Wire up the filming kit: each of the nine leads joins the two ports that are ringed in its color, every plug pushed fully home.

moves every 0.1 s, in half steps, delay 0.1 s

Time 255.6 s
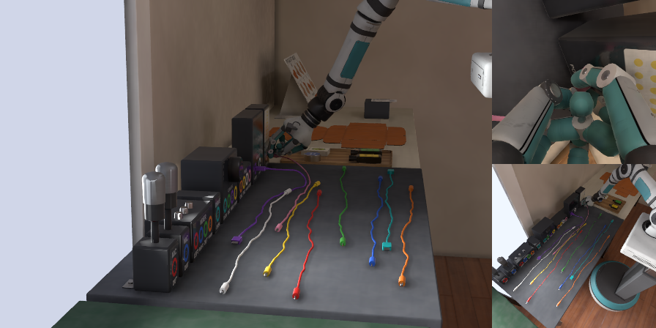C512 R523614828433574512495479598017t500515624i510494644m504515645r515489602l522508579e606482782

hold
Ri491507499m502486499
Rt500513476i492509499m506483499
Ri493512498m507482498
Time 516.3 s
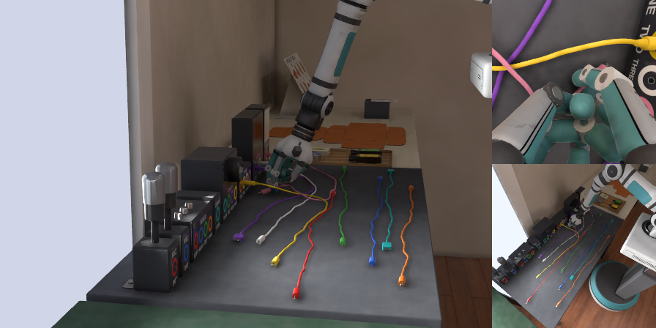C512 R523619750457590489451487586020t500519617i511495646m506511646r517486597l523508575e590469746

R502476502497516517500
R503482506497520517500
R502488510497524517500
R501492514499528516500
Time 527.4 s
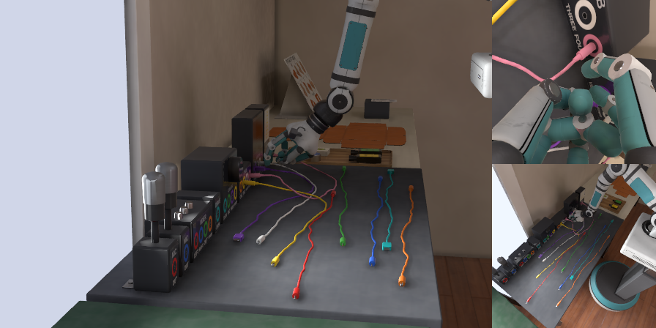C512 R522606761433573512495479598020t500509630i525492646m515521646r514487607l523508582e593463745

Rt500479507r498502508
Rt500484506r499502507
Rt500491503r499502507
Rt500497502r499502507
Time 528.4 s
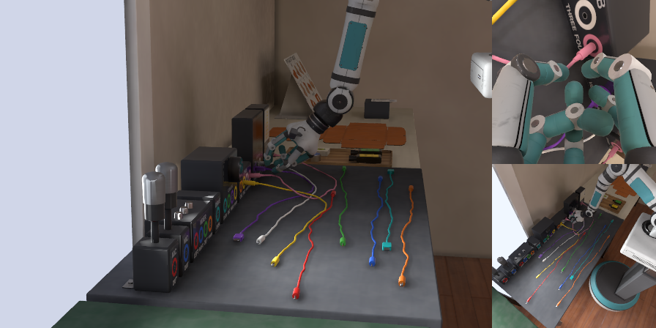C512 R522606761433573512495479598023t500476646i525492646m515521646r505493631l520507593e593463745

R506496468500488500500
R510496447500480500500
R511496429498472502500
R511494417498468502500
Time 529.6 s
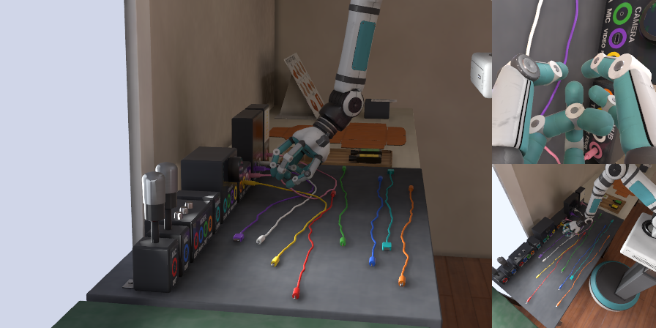C512 R525605711439573469437479574023t500476647i525492646m515521646r505493631l520507593e591461728

R487500411498464502500
R486500413498464500500
R484500414498464500500
R477500413498462500500
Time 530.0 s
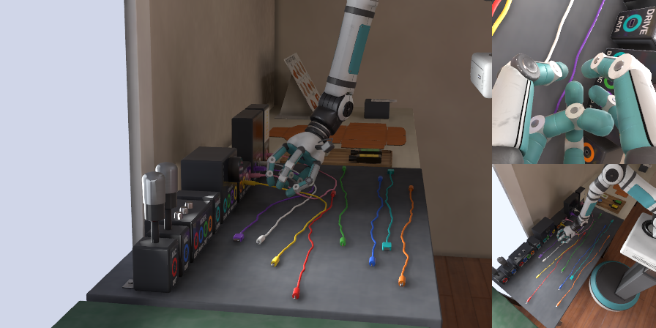C512 R522605691449573454419479555023t500476647i525492646m515521646r505493631l520507593e589465721

R475502411498462500500
R473504411498464500500
R473502413500464500500
R474500417500466500500
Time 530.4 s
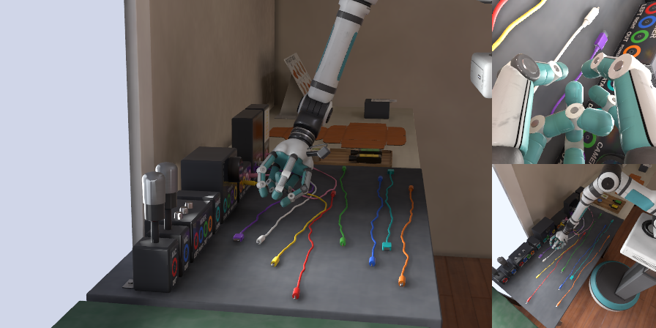C512 R517606671464572441407479531023t500476647i525492646m515521646r505493631l520507593e587472713

R478502425498470500500
R483502444498476500500
R489500463498484500500
R495496483500492502500
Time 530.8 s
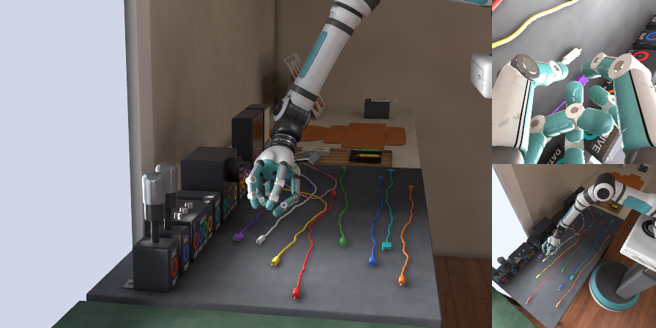C512 R512607656477572435403479511023t500476647i525492646m515521646r505493631l520507593e585479708

hold
hold
R502498502
Rt500510500r503495490
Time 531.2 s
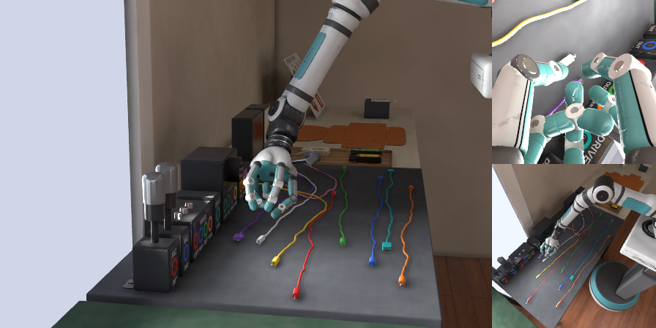C512 R512607655478572434403479509023t500476647i525492646m515521646r505493631l520507593e585479708

Rt500523493r507491485
Rt500531481r507491485
Rt500533470r505493486
Rt500528469r502494488
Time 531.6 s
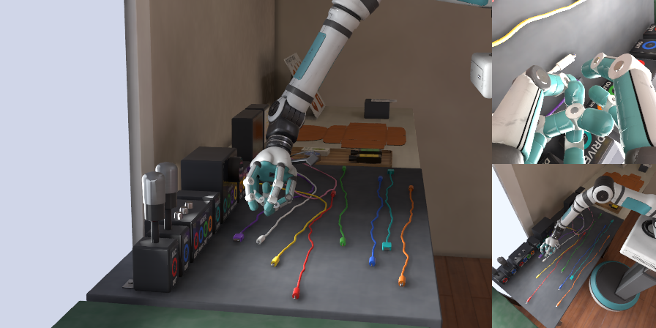C512 R512607655478572434403479509013t500499637i525492646m515521646r512488619l521507591e585480708

Rt500524472r500494488
Rt500522469r499494488
Rr499494487
Rt500519474r499493487
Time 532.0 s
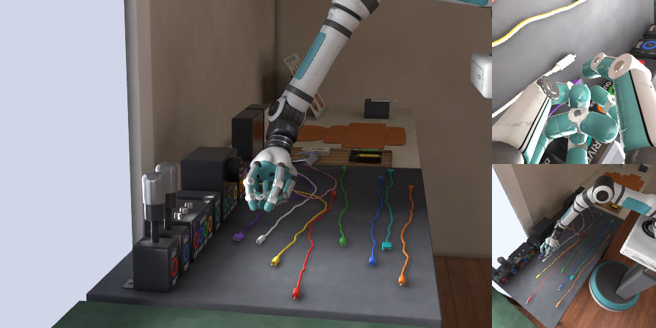C512 R512607655478572434403479509019t500509629i525492646m515521646r514489612l522507587e585480708

Rt500518474r499493486
Rr499493486
Rt500518473
Rt500517472r499493485
R502500500498500500500t500517471
R500512492496500501500r499492485
R499528484494498501500t500517474r499493485
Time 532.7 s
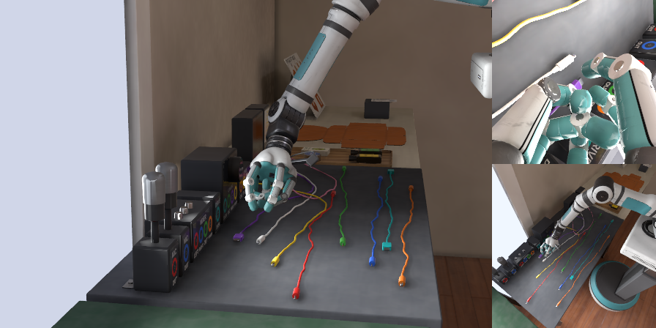C512 R512608654478571434403478510020t500511627i525492646m515521646r514490607l522508584e585480708

R498540478494498501500t500517475
R498544478493498503500
R499540484
R500532492t500516473
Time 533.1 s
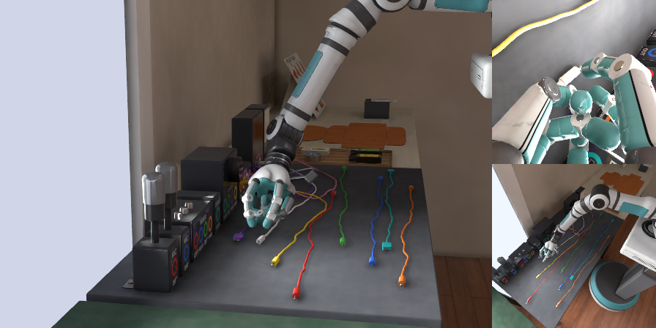C512 R511618649478568430403478509020t500512628i525492646m515521646r514491607l522508583e583492706

R502526498
R502524500t500516473
R502514502t500516475
hold
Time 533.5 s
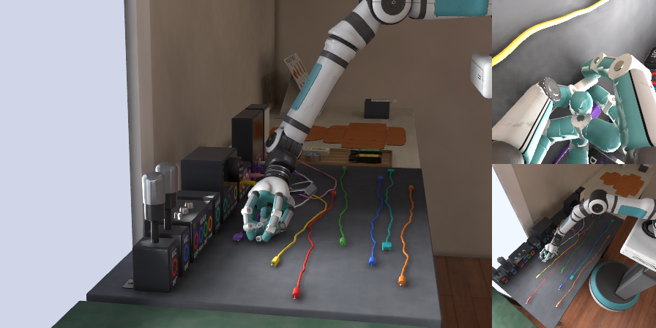C512 R510622649478568430403477509020t500512626i525492646m515521646r514490605l522508582e583497705

hold
R502502502498500500500
Rt500516473
hold
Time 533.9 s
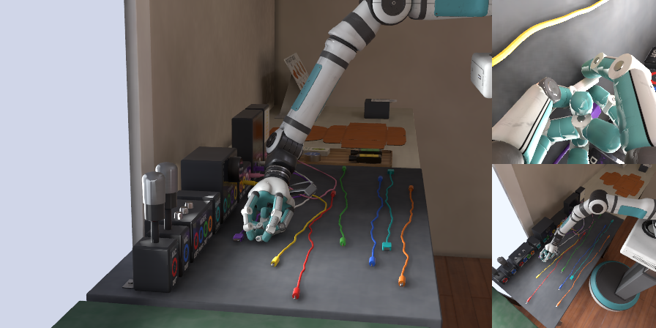C512 R510622649478567430403477509021t500513626i525492646m515521646r514491605l522508581e583497705

hold
Rt500515476
hold
R502496500
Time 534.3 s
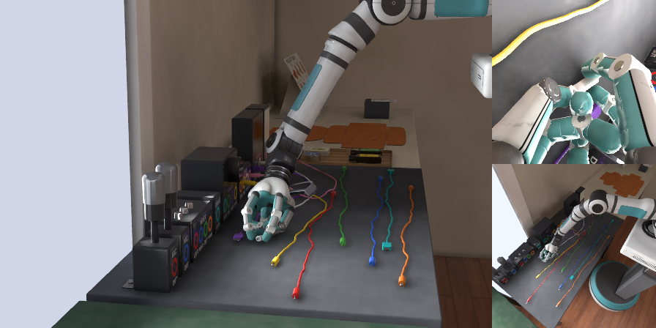C512 R510622649478567430403477509021t500513626i525492646m515521646r514490605l522508581e583497705

R502490500500500500500t500515475
R504488501504500499500t500515474
R505490503507500497500
R503498504
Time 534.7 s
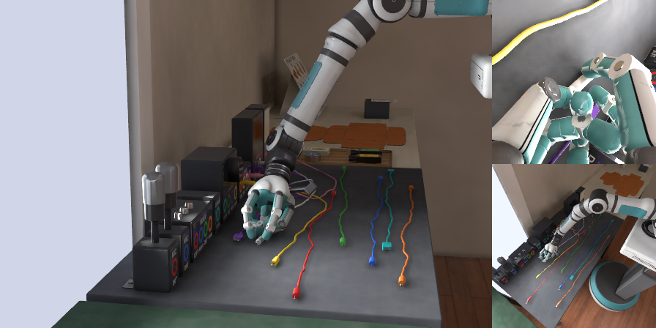C512 R511621649478569431403478509021t500512626i525492646m515521646r514490605l522508581e583495705

R501508504502500500500t500516476
R503508504
hold
Rt500515475
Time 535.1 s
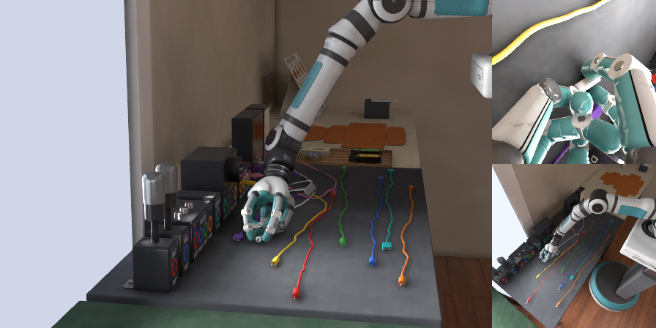C512 R511622649479571432403478508021t500513626i525492646m515521646r514490605l522508581e583496705

R502498500t500515474
hold
hold
Rt500515476
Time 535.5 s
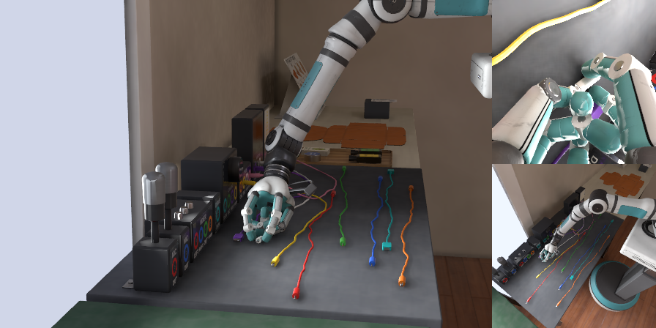C512 R511623649479571432403478508021t500513625i525492646m515521646r514490604l522508581e583496705

hold
hold
Rt500515475
Rt500515474
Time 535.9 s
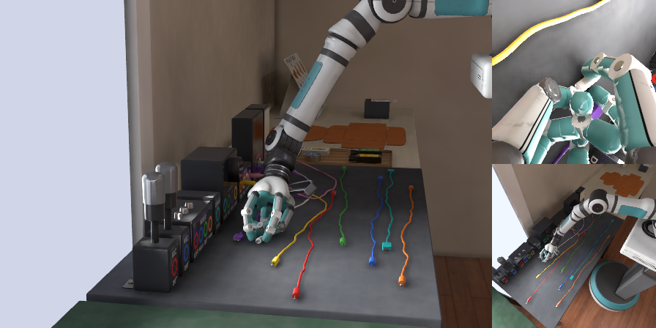C512 R511623649479571432403478508022t500513626i525492646m515521646r514490604l522508581e583496705

hold
hold
Rt500515476
hold
hold
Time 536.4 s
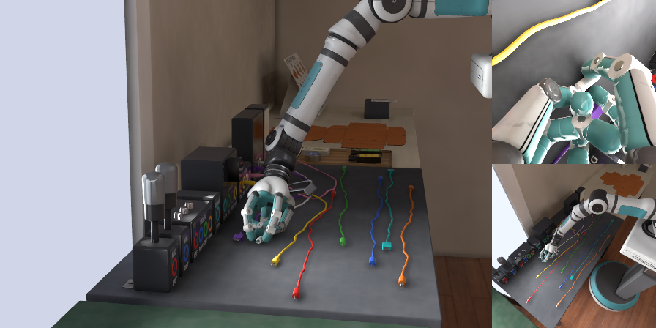C512 R511623649479571432403478508022t500513626i525492646m515521646r514490604l522508581e583496705

hold
Rt500515474
hold
hold
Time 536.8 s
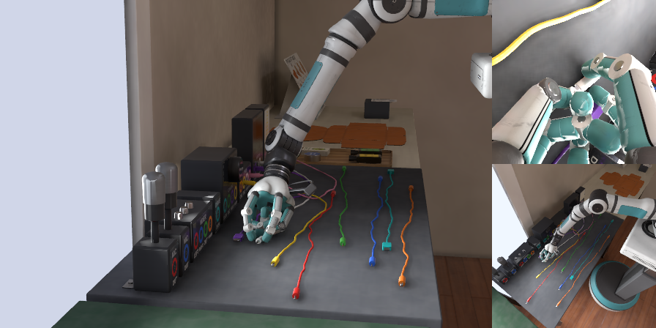C512 R511623649479571432403478508022t500513625i525492646m515521646r515490604l522508581e583496705

Rt500515476
hold
hold
hold
Rt500515474
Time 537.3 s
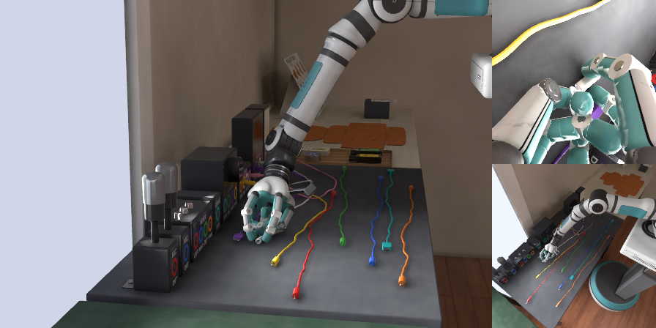C512 R511623649479571432403478508022t500513626i525492646m515521646r515490604l522508581e583496705

hold
hold
Rt500515476
hold
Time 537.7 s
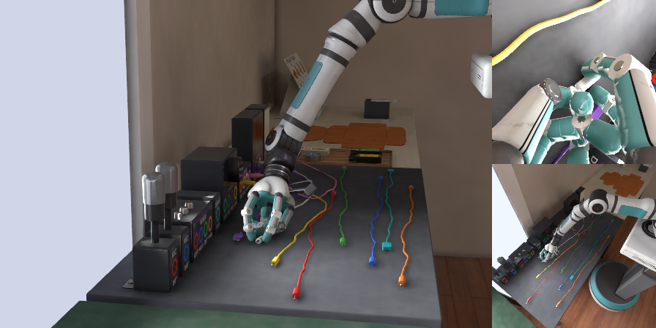C512 R511623649479571432403478508022t500513625i525492646m515521646r515490604l522508580e583496705

R502500502
R502502502496500501500
Rt500514474
hold
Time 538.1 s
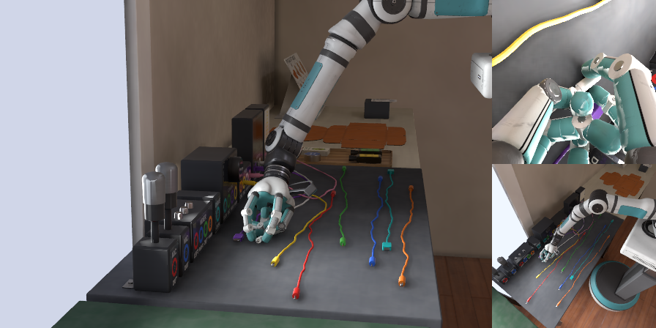C512 R511623649478570431403478509022t500514626i525492646m515521646r515490604l522508580e583497705

hold
Rt500514476
hold
hold
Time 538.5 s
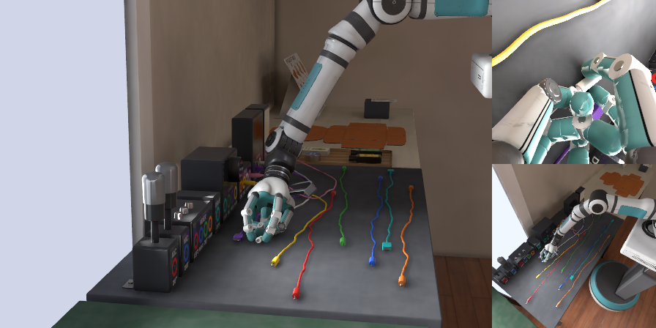C512 R511623649478570432403478509022t500514625i525492646m515521646r515489603l523508580e583497705

hold
hold
hold
R502494502
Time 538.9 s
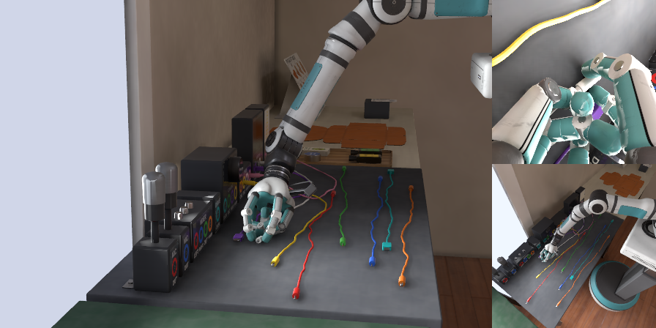C512 R511623649478570432403478509022t500513625i525492646m515521646r515489603l523508580e583497705

R502490500498500502500
R502492498493500503500
R501496496489500504500
R502502498
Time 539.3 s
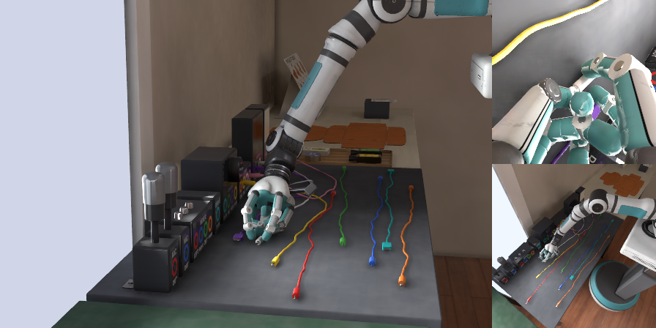C512 R510622648477567429403477509023t500514625i525492646m515521646r515489603l523508580e583497705

R502506500496500501500
R502506502
hold
Rt500514477
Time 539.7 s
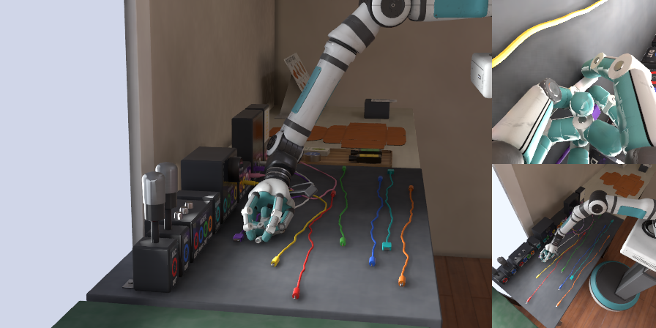C512 R510622648477565428403477510023t500514624i525492646m515521646r515489602l523508579e583498706

hold
R502502500500500500500
R502502500506500499500t500514476
R502502502512500498500
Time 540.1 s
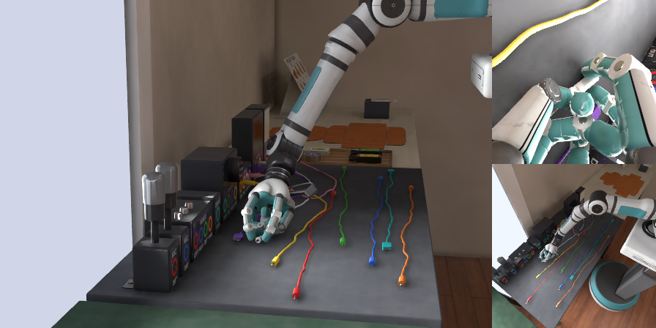C512 R510623648477566429403477510023t500514624i525492646m515521646r515489602l523508579e583498705

R502500502
hold
R502500502500500500500t500514477
hold
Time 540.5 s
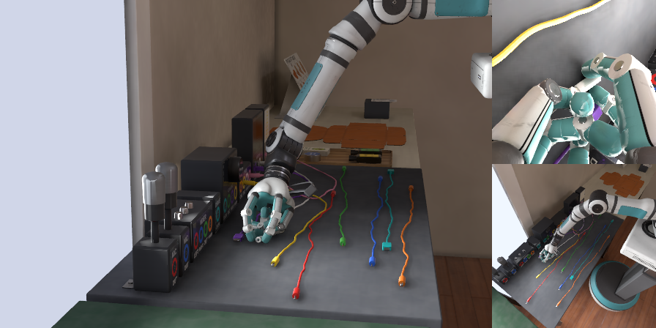C512 R510623648478570432403478509023t500514624i525492646m515521646r515489602l523508579e583497704

hold
Rt500514476
hold
Ri490503500m494492501r497494491
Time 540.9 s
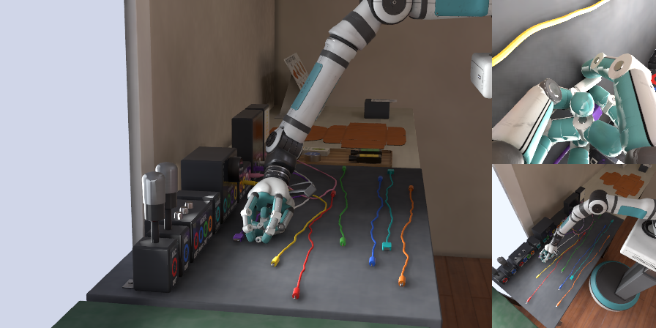C512 R510623648478570432403478509023t500514624i525492646m515521646r515489602l523508579e583497704

hold
Rt500514477m495493500
Ri489504498m494492497
Ri487505497m492489495
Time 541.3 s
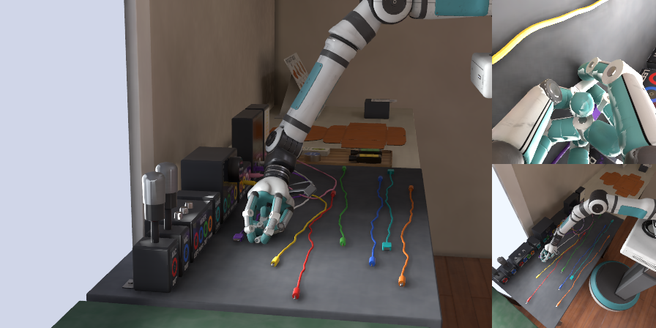C512 R510622648478569432403477509020t500514624i520493648m512517649r515489602l523508579e583496704

Ri486506495
Ri484508492
Ri484509490
Ri486510491
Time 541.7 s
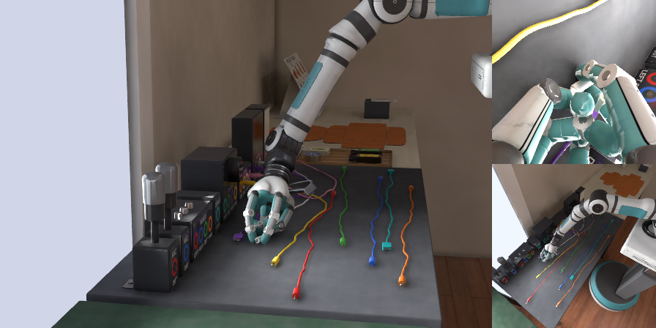C512 R510622648478569431403477509018t500514624i517493649m509515648r515489602l523508579e583496705

Ri488510492
Rt500513478i490510492
Ri492510493m496491496
Rt500513476i494511493
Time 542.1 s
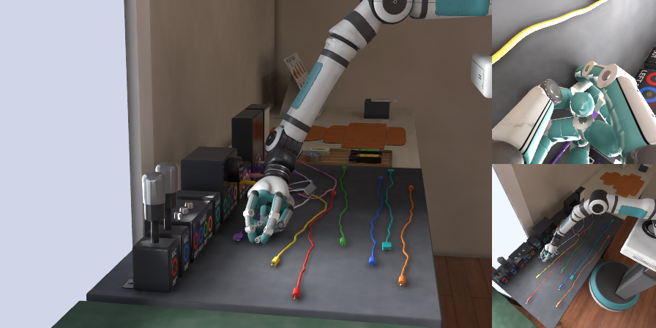C512 R510622648478569431403477509018t500515624i516494648m509515648r515489602l523508579e583496705

Ri494512493
Ri493513492
Rt500514476i493514493
Rt500514477i493515494
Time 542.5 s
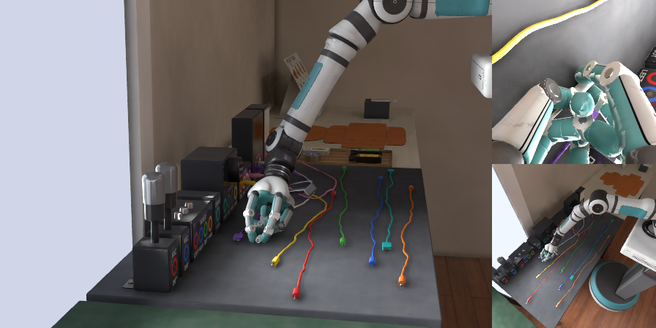C512 R510622648477569431403477509019t500514623i515494645m510516648r515489602l523508579e583496705

R504496501502502498500i493516495
R505478503502506498500i493516497
R507460507502512498500i494514498
R510448510502516500500i496510499
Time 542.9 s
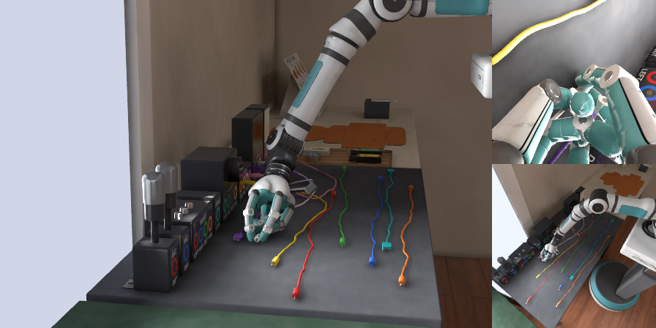C512 R510619649476570432403478512020t500515624i514499646m504520648r515489602l523508579e584491704

R513444514502520500500i498506498
R512446520500524500500i498502496
R514448532500526500500i502497498
R518450543500526500500t500513478i504495499
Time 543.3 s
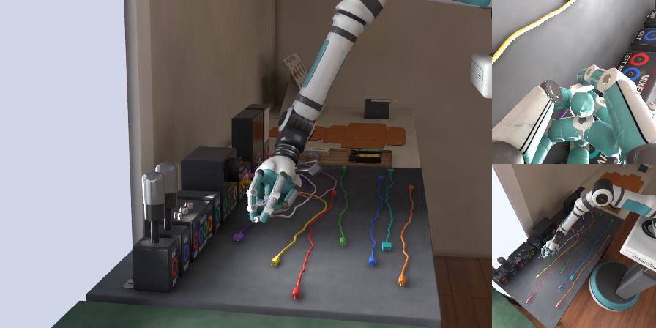C512 R512608652465570438406478527018t500515623i516497648m503516647r515489602l523508579e587476704

R523450555500528500500
R524450565502530498500t500513477i496503499
R526452572502530498500t500513476i490507497
R527454578500532500500i488509496
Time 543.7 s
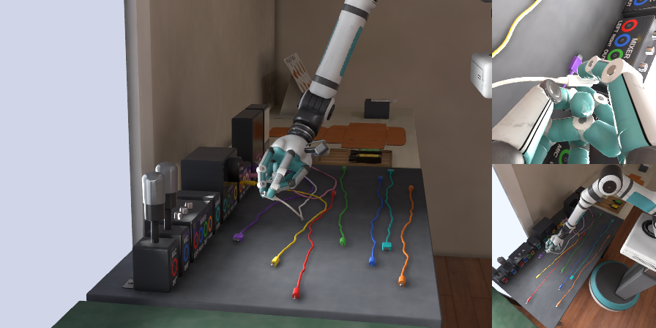C512 R516598665453571447414478547013t500515624i520492648m504509645r515489602l523508579e593461709

R529458586500534500500i490508496m502497499
R529460590502534498500i493506497
R526468593502534498500t500513478m504495499
R523478591502536500500
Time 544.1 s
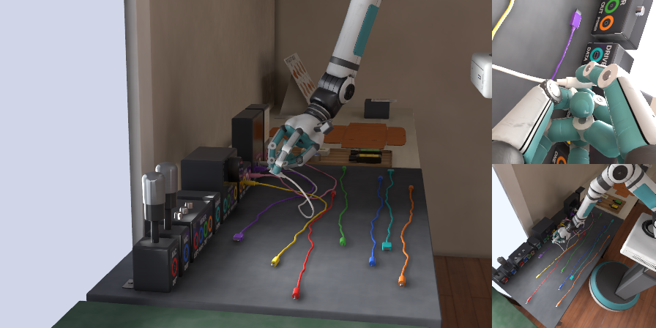C512 R521590681443571458426479564014t500515623i517494649m502511645r516489601l523508578e598452714

R519488592502536500500
R516498595502536498500
R514508595502536498500
R512518595502536500500
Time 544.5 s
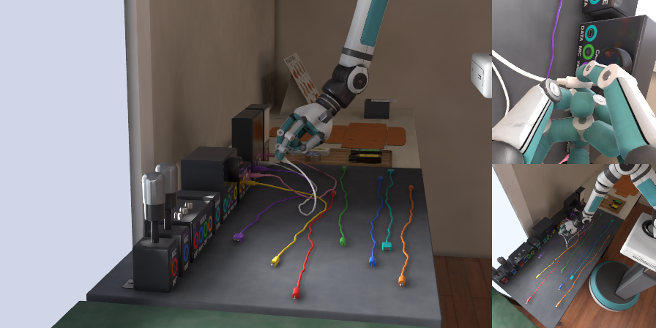C512 R525588705435572478448479583014t500515623i517494649m502511645r516489601l523508578e601446721

R508526594500534500500
R504534595500534498500
R501538591502534498500
R500542586502532500500
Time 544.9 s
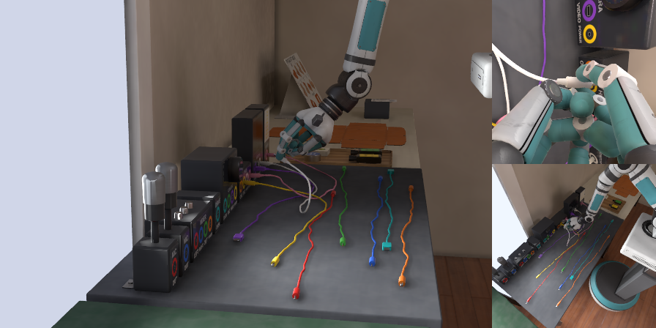C512 R526594726432573495471480594014t500515623i517494649m502511645r516489601l523508578e597451728

R495542578500530500500
R489544571500526500500
R482544556502520500500
R475544539502514500500
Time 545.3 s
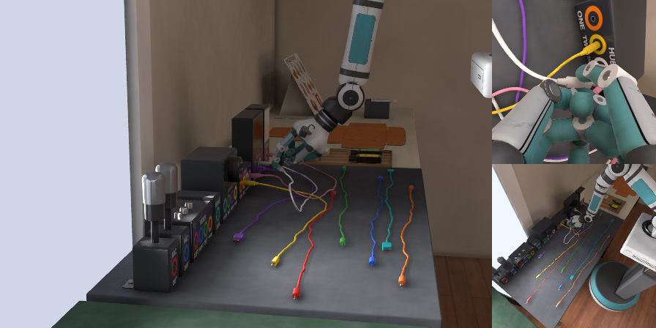C512 R524604742433574509491480597014t500515623i517494649m502510645r516488601l523508578e592461734

R472540524
R472536511500502500500
R479524506
R490510502
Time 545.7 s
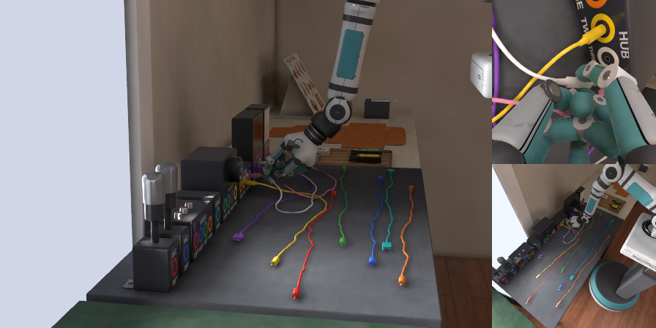C512 R518612747434574512495479598014t500515623i517494649m502510645r516489601l523508578e589468735

hold
hold
hold
R502498502m506508500
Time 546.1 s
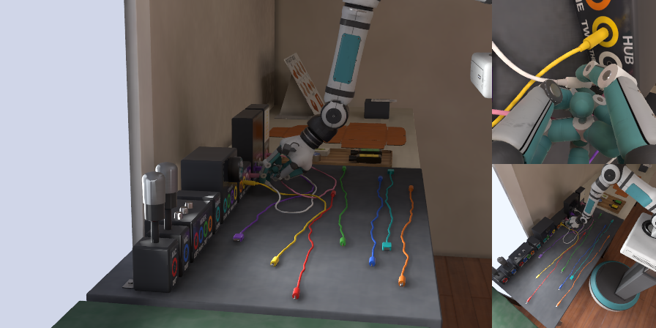C512 R517614747434574512495479598014t500515623i517494649m502510645r516488601l523508578e588470735

hold
Rt500513477m507508500
Rm508506499
Rm509505499
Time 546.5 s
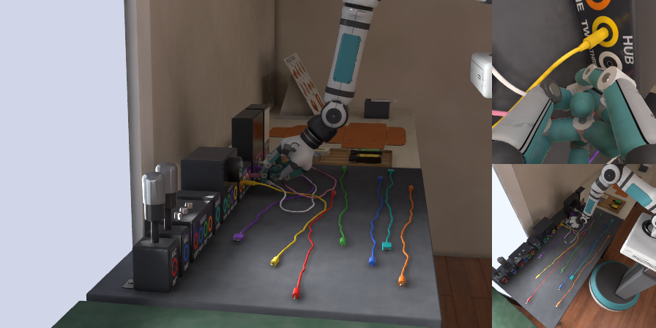C512 R517614747434574512495479598021t500515623i514497647m507519644r516488601l523508578e588470735

Rm508501499
Rt500513478m501496502
Rm495492501
Rm494492501
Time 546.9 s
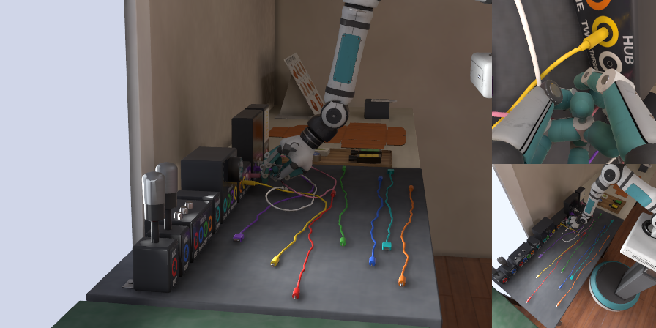C512 R517614747434574512495479598023t500515623i511499645m514520644r516488601l523508578e588470735

Rt500513477m497495502
hold
hold
R512478500500502500500
